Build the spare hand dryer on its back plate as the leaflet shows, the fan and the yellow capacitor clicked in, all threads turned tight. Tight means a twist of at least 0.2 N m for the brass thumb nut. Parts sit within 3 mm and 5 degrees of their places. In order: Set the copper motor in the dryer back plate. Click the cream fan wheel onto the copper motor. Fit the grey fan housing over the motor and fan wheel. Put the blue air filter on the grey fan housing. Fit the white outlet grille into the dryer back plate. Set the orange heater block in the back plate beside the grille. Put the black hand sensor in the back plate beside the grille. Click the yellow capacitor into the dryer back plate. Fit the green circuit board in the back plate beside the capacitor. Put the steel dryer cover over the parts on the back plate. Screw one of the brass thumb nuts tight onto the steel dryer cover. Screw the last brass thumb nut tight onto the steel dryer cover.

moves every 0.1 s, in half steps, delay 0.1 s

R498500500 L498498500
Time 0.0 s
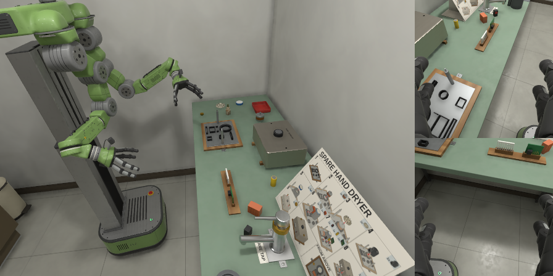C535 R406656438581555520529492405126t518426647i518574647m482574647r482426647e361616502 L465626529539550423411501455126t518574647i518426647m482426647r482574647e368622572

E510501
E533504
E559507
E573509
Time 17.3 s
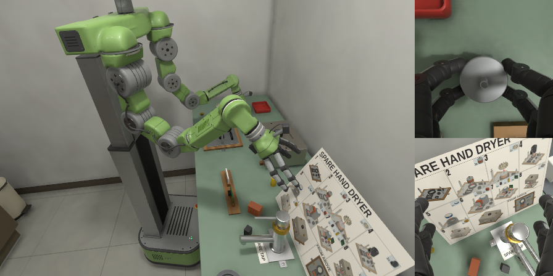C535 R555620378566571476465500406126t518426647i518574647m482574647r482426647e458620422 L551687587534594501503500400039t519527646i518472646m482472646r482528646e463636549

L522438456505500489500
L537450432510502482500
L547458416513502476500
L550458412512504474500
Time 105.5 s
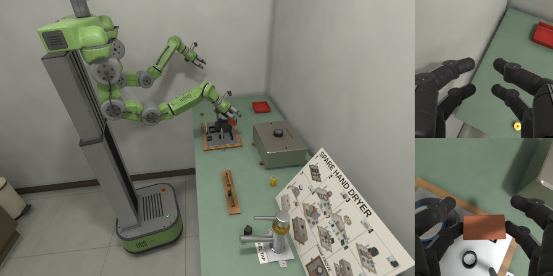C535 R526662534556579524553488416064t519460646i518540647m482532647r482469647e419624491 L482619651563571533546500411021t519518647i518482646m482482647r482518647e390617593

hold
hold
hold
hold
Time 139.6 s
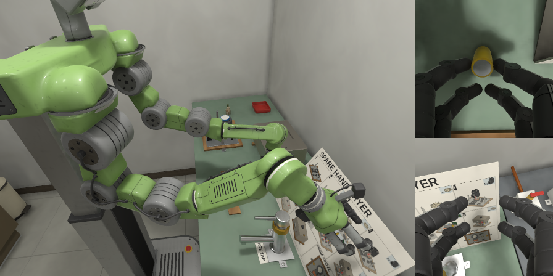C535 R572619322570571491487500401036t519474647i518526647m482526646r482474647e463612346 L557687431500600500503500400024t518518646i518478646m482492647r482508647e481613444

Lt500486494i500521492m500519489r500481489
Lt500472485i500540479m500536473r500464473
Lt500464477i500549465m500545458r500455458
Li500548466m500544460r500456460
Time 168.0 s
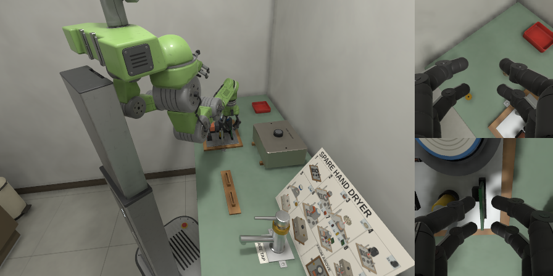C535 R522676530500600500600500507018t519483646i518517646m482517646r482483646e493606458 L485619602544571556579500438036t519526647i518474647m482474646r482526647e426616511

R500486497
R500496497
hold
hold
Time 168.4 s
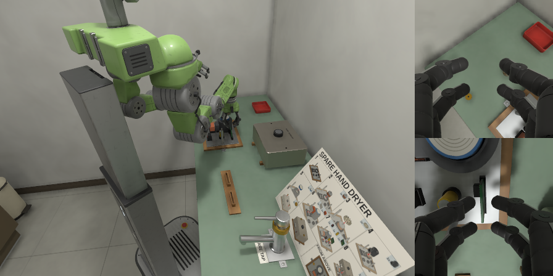C535 R522672529500600500600500507018t519483646i518517646m482517646r482483646e493604458 L485619602544571556579500438036t519526647i518474647m482474646r482526647e426616511

hold
R505484494501494498500t500496500i500504500m500505500r500496500
R512470489501484498500t500490500i500510500m500510500r500490500
R521466481501472496500t500486500i500515500m500515500r500485500
R526470478502460494500t500486500i500515500m500515500r500485500
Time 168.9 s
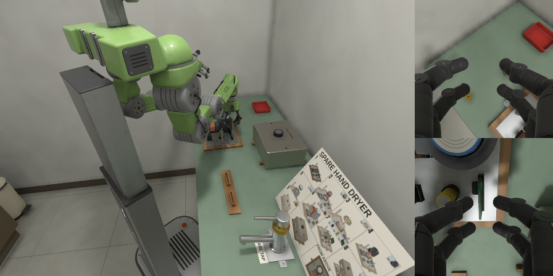C535 R523669528501600500599499514031t519476646i518523646m482523646r482477646e493604456 L485619602544571556579500438036t519526647i518474647m482474646r482526647e426616511

R532474474505450491500
R533474473507444488500
R533476473510440485500
R530476476508438484500
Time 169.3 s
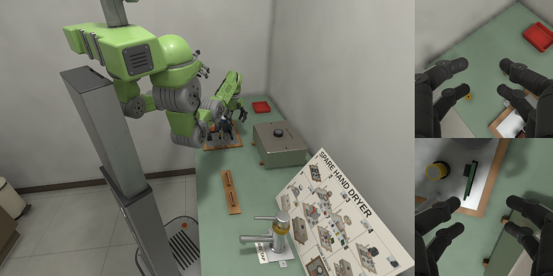C535 R530663524508600506587490549054t519465646i518535646m482535646r482465646e493608449 L486619602544571556579500438036t519526647i518474647m482474646r482526647e426616511

R528478476508438481500
R526478478508438478500
R525480476506438477500
R523480478505440475500
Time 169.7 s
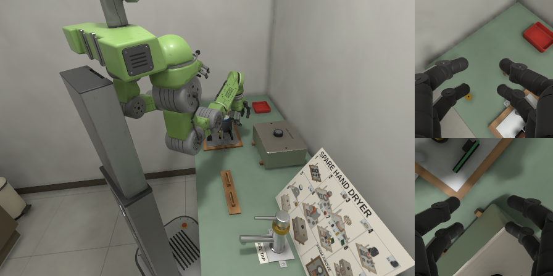C535 R536659520515597517559477577055t519465646i518536646m482536646r482465646e491612442 L485619602544571556579500438036t519526647i518474647m482474646r482526647e426616511

R525482479503440474500
R524482481502440473500
R522484479500442472500
R522484479499442470500
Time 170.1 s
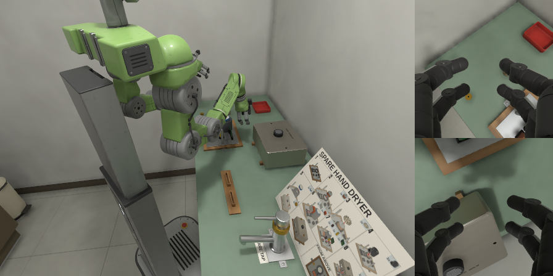C535 R542654516524593529510468594055t519465646i518536646m482536646r482465646e489618433 L486619602544571556579500438036t519526647i518474647m482474646r482526647e426616511

R522482479497442469500
R524482481494444469500
R522482482489444470500
R522482482483444470500
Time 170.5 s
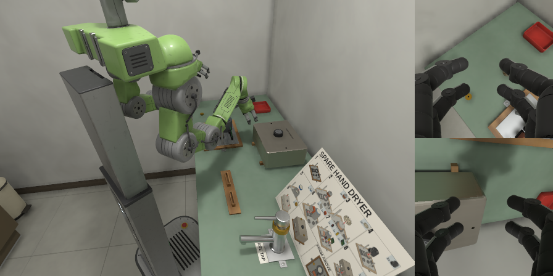C535 R546651513529588537470472591055t519465646i518536646m482536646r482465646e488621429 L486619602544571556579500438036t519526647i518474647m482474646r482526647e426616511

R522482482475446474500
R523482485468448479500
R523480485463450482500
R523482485462450484500
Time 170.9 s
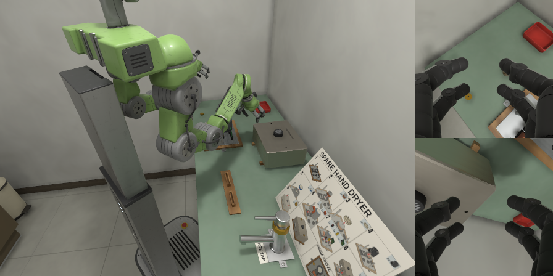C535 R551648510531589535433495574055t519465646i518536646m482536646r482465646e490621430 L486619602544571556579500438036t519526647i518474647m482474646r482526647e426616511

R523480485462448487500
R521480484462450489500
R521480484461450491500
R521482484461448494500
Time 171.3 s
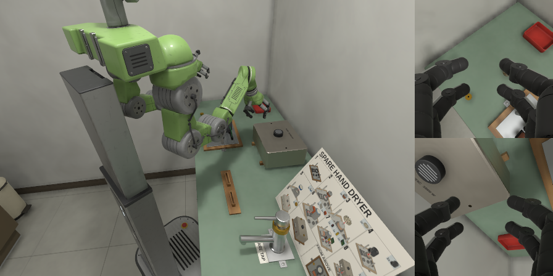C535 R556644507530593521411519542055t519465646i518536646m482536646r482465646e495616436 L486619602544571556579500438036t519526647i518474647m482474646r482526647e426616511

R524480484460448495500
R524480484461450497500
R524480484462450499500
R525480482460448501500
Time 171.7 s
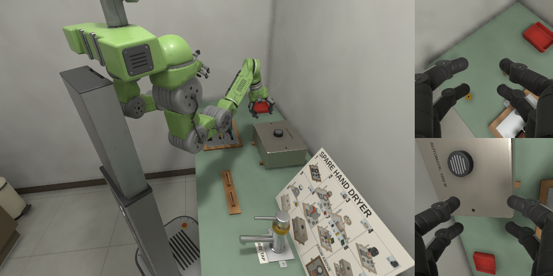C535 R561641503529596504404529499055t519465646i518536646m482536646r482465646e500610443 L486619602544571556579500438036t519526647i518474647m482474646r482526647e426616511

R527478480461448504500
R528476482462450505500
R531476479462450508500
R532478477467452509500e525464520
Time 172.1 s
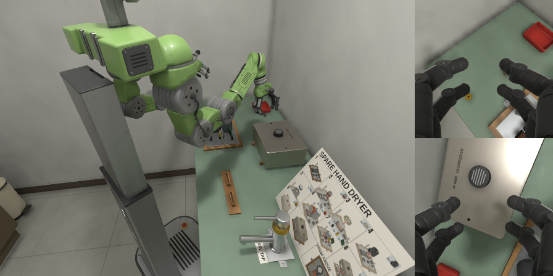C535 R568636499528595486414518452055t519465646i518536646m482536646r482465646e507602451 L486619602544571556579500438036t519526647i518474647m482474646r482526647e426616511

R529486477472456508500
R525498479478462508500
R517520483486476504500
R509530492496488502500
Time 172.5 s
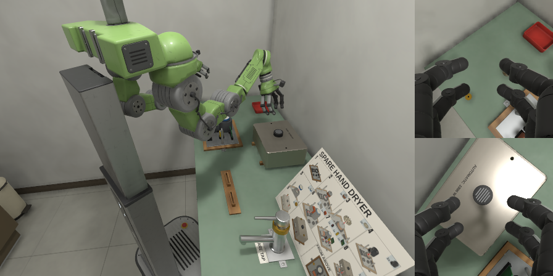C535 R574634495528593476430502428055t519465646i518536646m482536646r482465646e510598452 L486619602544571556579500438036t519526647i518474647m482474646r482526647e425616510

R501524496
R498508499500498500500
hold
hold
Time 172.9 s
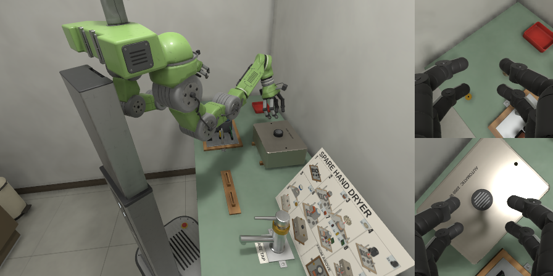C535 R575638494528593475435500424055t519465646i518536646m482536646r482465646e510602452 L486619602544571556579500438036t519526647i518474647m482474646r482526647e425616510

hold
hold
R505518494506500505500
R512536489513500513500
R516548484519500521500
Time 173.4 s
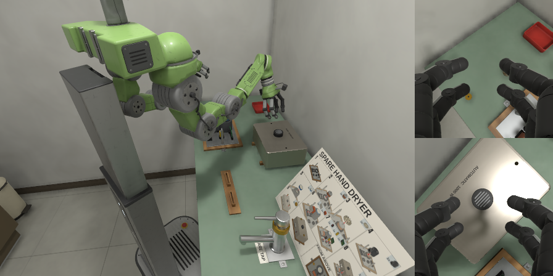C535 R575639494527593477435500424055t519465646i518536646m482536646r482465646e511602452 L485619602544571556579500438036t519526647i518474647m482474646r482526647e425616510

R516548484522500523500
R514546486521500522500
R512542489519500521500
R509540492517502520500
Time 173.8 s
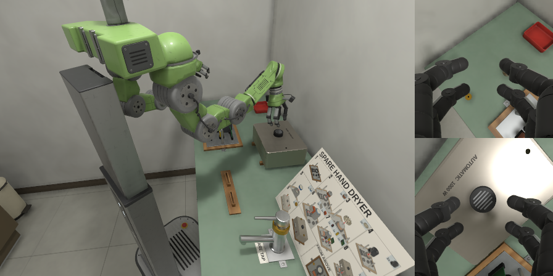C535 R578650492512599490435500424055t519465646i518536646m482536646r482465646e516605447 L486619602544571556579500438036t519526647i518474647m482474646r482526647e425616510

R506540492516502516500
R504538495509500508500
R501536496
R500530497502500501500
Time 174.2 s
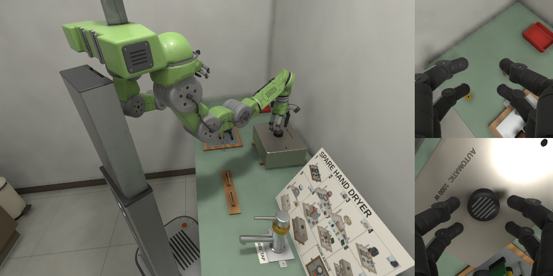C535 R580660492501600500434500425055t519465646i518536646m482536646r482465646e519607444 L486619602544571556579500438036t519526647i518474647m482474646r482526647e425616510

R498524496
R498518499
R498514499
R498506499
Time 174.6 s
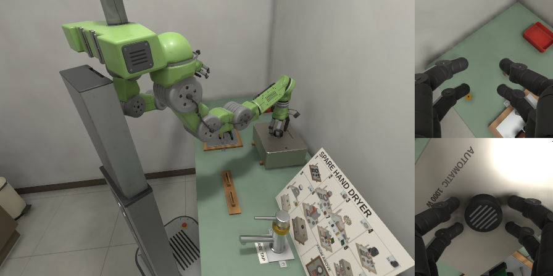C535 R580665491500600500434500425055t519465646i518536646m482536646r482465646e520609443 L486619602544571556579500438036t519526647i518474647m482474646r482526647e425616510

hold
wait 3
Rt500502500i500498500m500498500r500503500
Rt500504500i500495500m500495500r500505500
Rt500504500
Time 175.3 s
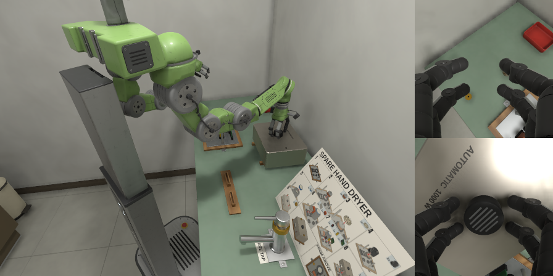C535 R580666491500600500434500425054t519465646i518535646m482535646r482465646e519609443 L486619602544571556579500438036t519526647i518474647m482474646r482526647e425616510

Rt500504500i500495500m500495500r500505500
Rt500504500i500495500m500495500r500505500
Rt500504500r500505500
Rt500504500i500496500m500496500r500505500
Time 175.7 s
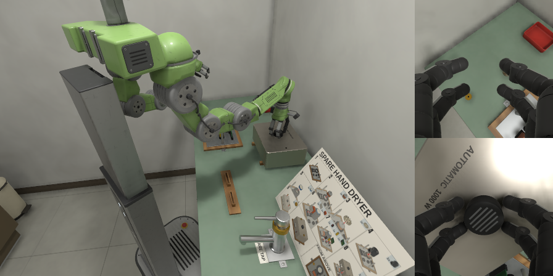C535 R580666491500600500434500425043t519470646i518529646m482529646r482471647e519609443 L486619602544571556579500438036t519526647i518474647m482474646r482526647e425616510

Rt500504500i500496500m500496500r500505500
Rt500504500i500496500m500496500r500505500
Rt500504500i500496500m500496500r500505500
Rt500504500i500496500m500496500r500499500
Rt500506499i500491498m500491498r500510497
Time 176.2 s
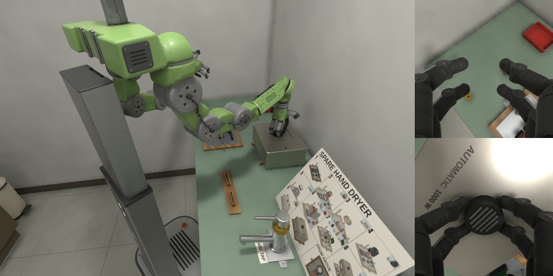C535 R580666491500600500434500425030t519477647i518523647m482523647r482477647e519609443 L486619602544571556579500438036t519526647i518474647m482474646r482526647e425616510

Rt500520492i500470487m500470487r500532486
Rt500528487i500461479m500461479r500541478
Ri500463480m500463480
Rt499525488
Rt499528485i500459476m500459476r500542475
Rt499531483i500455472m500455472r500546471
Rt499526487i500461479m500461479r500540478
Rt499524489i500463481m500463481r500537480
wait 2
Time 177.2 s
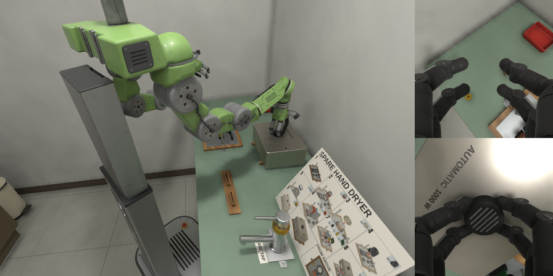C535 R580666491500600500434500425026t519480645i518522646m482521646r482479646e519609443 L486619602543571556579500438036t519526647i518474647m482474646r482526647e425616510

R497494497
hold
Rt499526487i500461478m500461478r500540477
Rt499529485i500456474m500457474r500544473
Rt499533481i500453469m500453469r500548468
R498484499t499534480i500451467m500451467r500549466
R498464499
R493442502501504498500
R484422507501514498500
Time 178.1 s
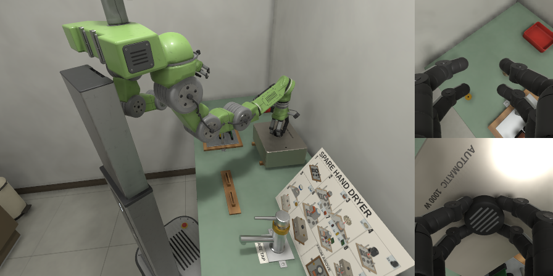C535 R580664491500600500434500425025t519480645i518521646m482521645r482480646e519609443 L486619602543571556579500438036t519526647i518474647m482474646r482526647e425616510

R466422519500528500500
R450432532500544500500
R440448538499556502500
R441452540500562500500
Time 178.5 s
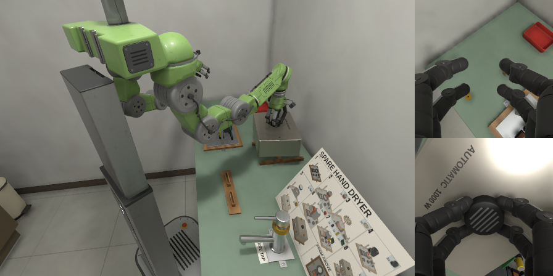C535 R572649496501600500418501443025t519480645i518521646m482521645r482480646e515601445 L486619601543571556579500438036t519526647i518474647m482474646r482526647e425616510

R445456535500562500500
R448458532500562500500
R450462529500562500500
R453464529502562501500
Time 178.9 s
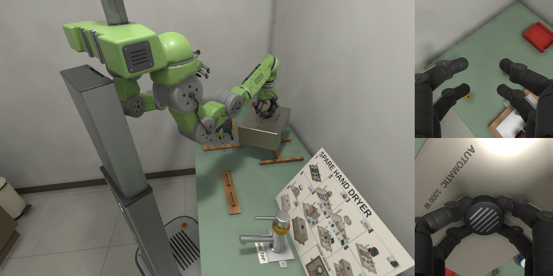C535 R563642503501600500402501479025t519480645i518521646m482521645r482480646e510596447 L486619602543571556579500438036t519526647i518474647m482474646r482526647e425616510

R454466527502562501500
R457466527500562500500e486474517
R454468527500562500500e488484518
R454470527502562501500e488486518
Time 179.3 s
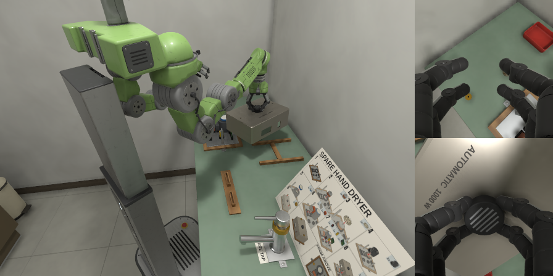C535 R552635510501600500404501529025t519480645i518521646m482521645r482480646e505589450 L486619602543571556579500438036t519526647i518474647m482474646r482526647e425616510

R454474527502562501500e488486518
R456476525500562500500e489490519
R456478525500562500500
R457478527502562501500e486484517
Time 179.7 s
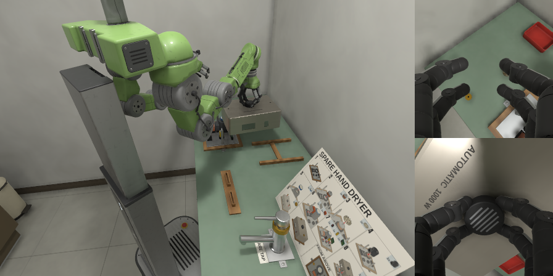C535 R544632516501600500423501564025t519480645i518521646m482521645r482480646e502588453 L486619602543571556579500438036t519526647i518474647m482474646r482526647e425615510

R454480527502562501500e486488517
R453482529500562500500e485492518
R453482529500562500500e483490520
R450486529503562500500e483492520
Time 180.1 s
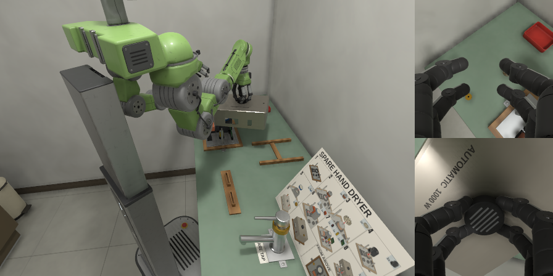C535 R535629522501600499459501591025t519480645i518521646m482521645r482480646e499586456 L486619602543571556579500438036t519526647i518474647m482474646r482526647e425616510

R449488530503562500500e481492520
R449490530500562500500e481492523
R446492531500562500500e480492525
R444492534503562500500e480494525
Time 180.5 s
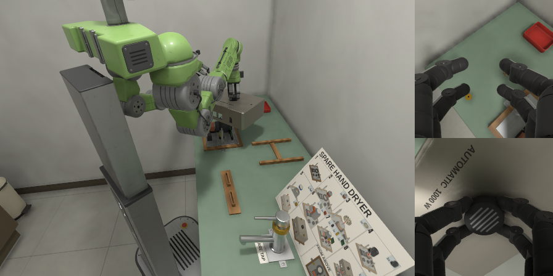C535 R524628529501600499503501600025t519480645i518521646m482521645r482480646e495584460 L486619602543571556579500438036t519526647i518474647m482474646r482526647e425616510

R438492537503560500500t498533481i501451466m501451466r501549466e479492529
R437492539502558501500i501451466m501451466r501549466e477488531
R442502535502552501500i501451466m501451466r501549466e479502532 Le503496503
R450516529501546498500i501451466m501451466r501549466
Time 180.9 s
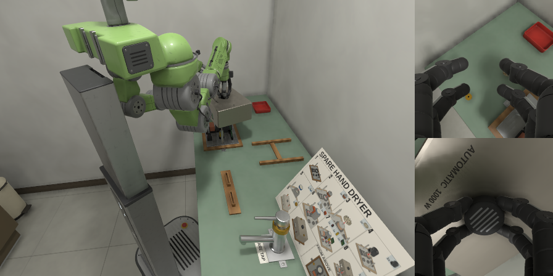C535 R512628538500600500545500589025t519480645i518521645m482521645r482480646e490583466 L486619602543571556579500438036t519526647i518474647m482474646r482526647e426616510

R468530517501532498500i501451466m501451466r501549466
R484534507502516501500i501451466m501451466r501549466
R497528497
R499510494t499533481i501451466m501451466r501549466
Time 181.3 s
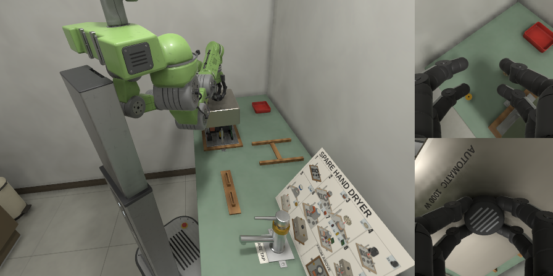C535 R504634543501600499565500576025t519480645i518521645m482521645r482480646e487586469 L485619602544571556579500438036t519526647i518474647m482474646r482526647e425616510

Ri501451466m501451466r501549466
Ri501451466m501451466r501549466
Ri501451466m501451466r501549466
Ri501451466m501451466r501549466
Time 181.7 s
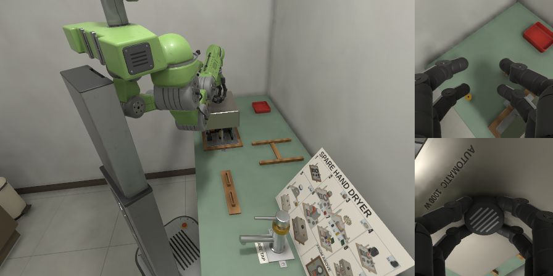C535 R504637543500600500565500576025t519480645i518521645m482521645r482480646e487588469 L486619602544571556579500438036t519526647i518474647m482474646r482526647e425616510

Ri501451466m501451466r501549466
R502494494i501451466m501451466r501549466
Ri501451466m501451466r501549466
Ri501451466m501451466r501549466
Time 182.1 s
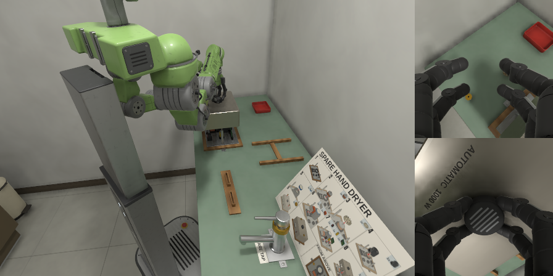C535 R505637543500600500565500576025t519480645i518521645m482521645r482480646e487588468 L486619602544571556579500438036t519526647i518474647m482474646r482526647e425616510

Ri501451466m501451466r501549466
Ri501451466m501451466r501549466
R498496496i501451466m501451466r501549466
R499510494500502497500i501451466m501451466r501549466
R499530494i501451466m501451466r501549466
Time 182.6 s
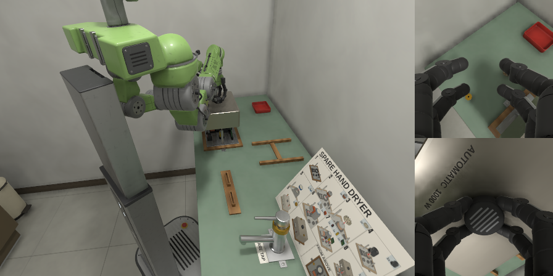C535 R505637543500600500565500576025t519480645i518521645m482521645r482480646e487588468 L486619602544571556579500438036t519526647i518474647m482474646r482526647e425616510

R499548494i501451466m501451466r501549466
R498558496i501451466m501451466r501549466
R499560494i501451466m501451466r501549466
R499556494i501451466m501451466r501549466
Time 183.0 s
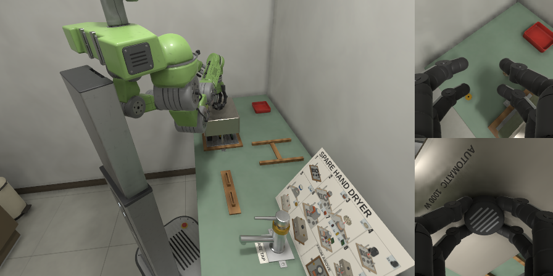C535 R505649542501600499566500575025t519480645i518521645m482521645r482480646e487594468 L486619602544571556579500438036t519526647i518474647m482474646r482526647e425616510

R500544497i501451466m501451466r501549466
R498536496i501451466m501451466r501549466
R498526496i501451466m501451466r501549466
R499518494i501451466m501451466r501549466
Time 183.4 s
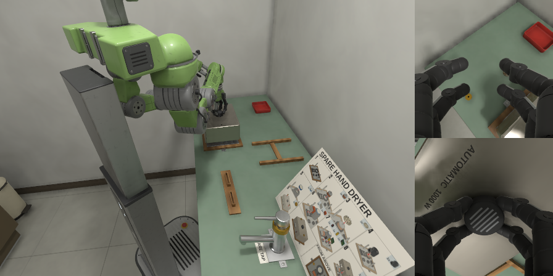C535 R505661542501600499566500575025t519480645i518521645m482521645r482480646e486601467 L486619602544571556579500438036t519526647i518474647m482474646r482526647e425616510

R500506497i501451466m501451466r501549466
Ri501451466m501451466r501549466
Ri501451466m501451466r502549466
Ri502451466m502451466r502549466
Ri502451466m502451466r502549466
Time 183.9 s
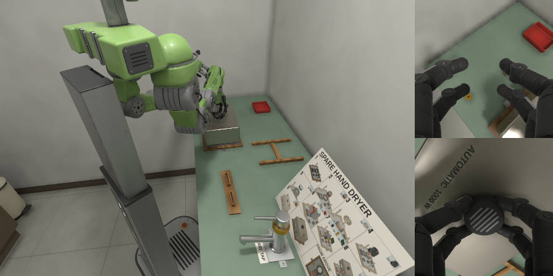C535 R505662542501600499566500575025t519480645i518521645m482521645r482480646e486601467 L486619602544571556579500438036t519526647i518474647m482474646r482526647e425616510

R499496494i502451466m502451466r502549466
R499500494i502451466m502451466r502549467
R500504497i502451466m502451466r502549467
R500504497i502451466m502451466r502549467
R500504497i502451466m502451466r502549467
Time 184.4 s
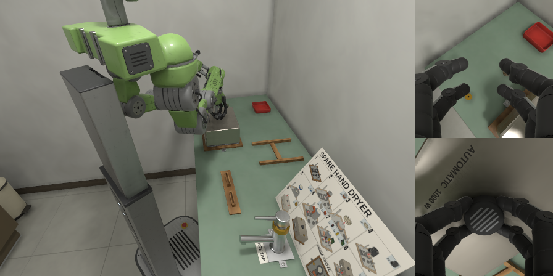C535 R505664542501600499566500576025t519480645i518521645m482521645r482480646e486602467 L486619602544571556579500438036t519526647i518474647m482474646r482526647e425616510

R498504496i502451466m502451466r502549467
R498502496i502451466m502451466r502549467
R498502496i502451466m502451466r502549467
R500502497i502451466m502451466r502549467
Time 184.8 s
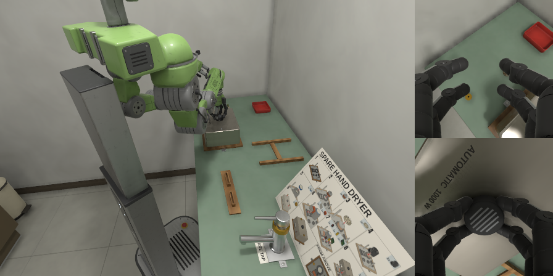C535 R505666542501600499566500575025t519480645i518521645m482521645r482480646e486603467 L486619602544571556579500438036t519526647i518474647m482474646r482526647e425616510

R500500497t499533482i502451466m502451466r502549467
R501498496i502451466m502451466r502549467
R499500494i502451466m502451466r502549467
Ri502451466m502451466r502549467
Ri502451466m502451466r502549467
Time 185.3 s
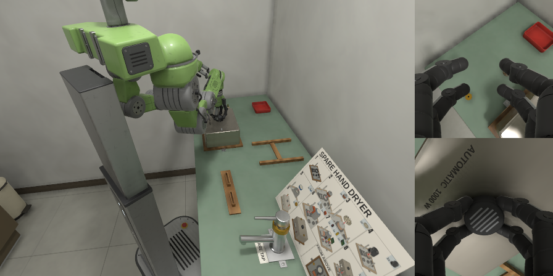C535 R505667543501600500566499576025t519480645i518521645m482521645r482480646e486603467 L485619602544571556579500438036t519526647i518474647m482474646r482526647e425616510

Ri502451466m502451466r502549467
Ri502451466m502451466r502549467
R500494497i502451466m502451466r502549467
Ri502451466m502451466r502549467
Ri502451466m502451466r502549467
Ri502451466m502451466r502549467
R498492496t498533482i502451466m502451466r502549467
Ri502451466m502451466r502549467
Ri502451466m502451466r502549467
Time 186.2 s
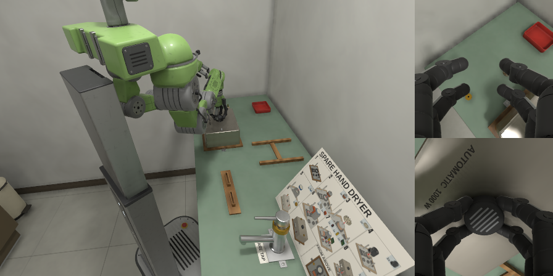C535 R505667542501600500566500575025t519480645i518521645m482521645r482480646e486603467 L486619602544571556579500438036t519526647i518474647m482474646r482526647e426616510

Ri502451466m502451466r502549467
Rt499532483i502453468m502453468r502547469
R500498497t499516494i501474489m501474489r501526489
Rt500499500i500499500m500499500r500501500
Ri500501500m500501500r500499500
Rt500499500i500501500m500501500r500499500
Rt500499500i500501500m500501500r500499500
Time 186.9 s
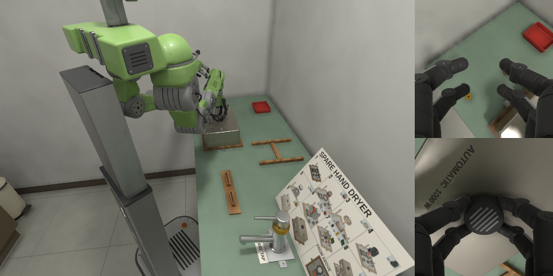C535 R505667543501600500566499575031t519477646i518524646m482524646r482477646e486603467 L485619602544571556579500438036t519526647i518474647m482474646r482526647e425616510

Rt500498500i500502500m500502500r500498500
Rt499490500i500509500m500509500r500489500
Rt499486501i500513500m500513500r500486500
Rt499491501i500509500m500509500r500490500
Ri500504500m500504500r500497500
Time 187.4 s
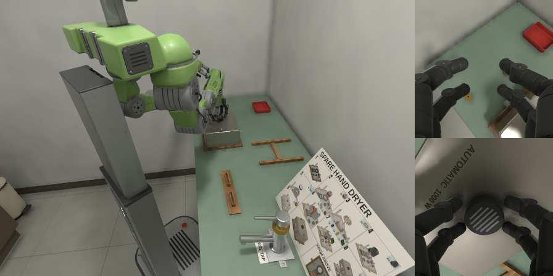C535 R505667542501600500566500575052t518466646i518534646m482534646r482466647e486603467 L486619602544571556579500438036t519526647i518474647m482474646r482526647e425616510

hold
Rt500501500
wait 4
R500496497
R499492494
R499480494
R500468497
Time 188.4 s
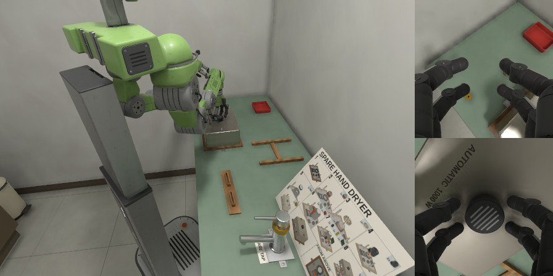C535 R505666542501600499566500575054t518465647i518535646m482535646r482465647e486603467 L486619602544571556579500438036t519526647i518474647m482474646r482526647e425616510

R500460497
R500460497
R500472497
R500486497
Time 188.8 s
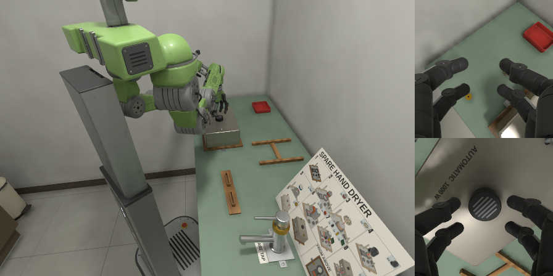C535 R505659542501600500566499575054t518465647i518535646m482535646r482465647e486600467 L485619602544571556579500438036t519526647i518474647m482474646r482526647e425616510

hold
R500498497
hold
R505488491 L495510496499500502500
R514476483503504500500 L490528497496498502500
